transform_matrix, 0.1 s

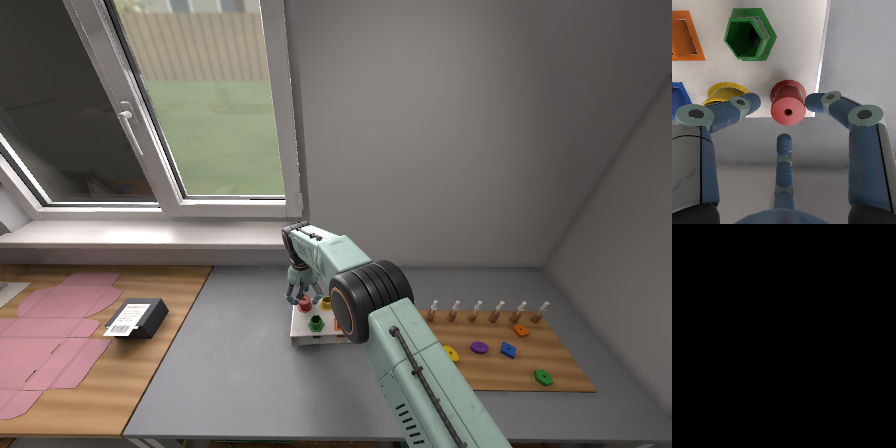R 594 334 116, 0 -1 -100, 43 90 0, 51, tips 0 -35 146, 29 16 146, -29 17 146. Base. Camera 57 214 799, 81 3 -58, 4 -100 0
matrix: -0.901 0.433 0.004 0.594 0.433 0.901 -0.005 0.334 -0.006 -0.003 -1.000 0.116; gripper: 0.051; thumb: 0.000 -0.035 0.146; index: 0.029 0.016 0.146; middle: -0.029 0.017 0.146
base: 0.000 0.000 0.000

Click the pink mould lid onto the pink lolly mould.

matrix: -0.889 0.458 0.004 0.588 0.458 0.889 -0.005 0.301 -0.006 -0.002 -1.000 0.139; gripper: 0.061; thumb: 0.000 -0.039 0.146; index: 0.033 0.019 0.147; middle: -0.033 0.019 0.146
